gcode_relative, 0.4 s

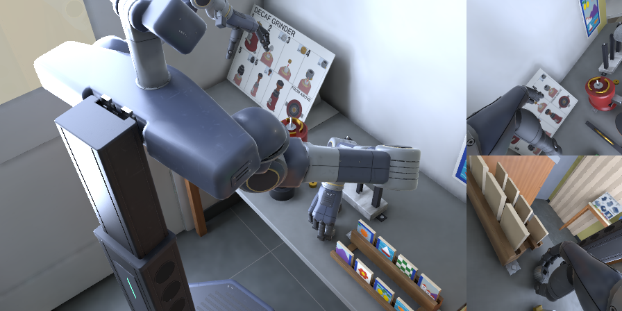R 320 -248 775, 0 0 -100, -97 -25 0, 30, tips 14 21 124, 23 67 126, 7 67 126, -10 40 66, -22 39 60. L 516 188 1094, 0 0 -100, -83 56 0, 96, tips 15 12 123, 21 -106 124, 4 -106 125, -13 -107 122, -28 -104 102. Base. Camera -432 -672 1981, 48 50 -72, 65 -75 -8

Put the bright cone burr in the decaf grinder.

T1 G91 G1 X0.5 Y1.2 Z14.1 A0.0 B0.0 C0.0 S12.8
T1 M100 (thumb) 0.4 11.2 -1.9
T1 M100 (index) -0.3 -3.0 -1.1
T1 M100 (middle) -0.5 -5.6 -2.1
T1 M100 (ring) 0.0 0.0 -3.0
T1 M100 (little) 0.5 -0.1 -2.8
